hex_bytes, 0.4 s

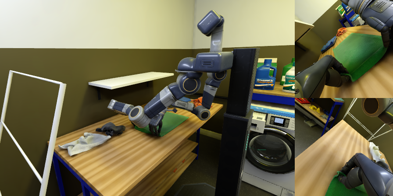R 51 529 942, 2 100 1, -71 2 -71, 2, tips 15 31 124, 20 47 124, 4 47 125, -13 47 122, -28 49 110. L -106 507 1086, 17 97 16, -72 23 -65, 0, tips 15 -37 125, 23 -53 126, 4 -51 126, -12 -44 120, -28 -49 110. Base. Camera 1354, -1 28 96, 100 3 0

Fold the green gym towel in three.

7EF6DD69F73C801802FFF80080080080080080080080080080080080080080080077870C6E16CC7EB758FFF800800800800800800800800800800800800800800800800800800
